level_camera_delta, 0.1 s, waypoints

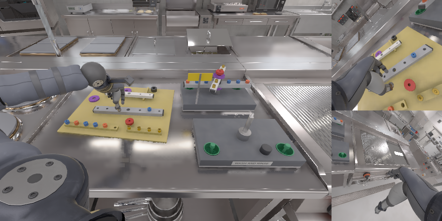R 516 150 3, 0 100 0, 66 0 75, 96, tips 15 -12 123, 21 106 124, 4 106 125, -13 107 122, -28 104 102. L -191 419 545, 0 100 0, -10 0 -100, 19, tips 15 -23 124, 15 -71 125, 7 -43 73, -10 -40 65, -21 -39 57. Base. Head 41 39. Camera 500, 0 64 77, 100 0 0

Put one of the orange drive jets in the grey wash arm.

R500500500 L453499487500506501499t500501500i500500500m499499501r500500501l500500501 B500500500 E498500
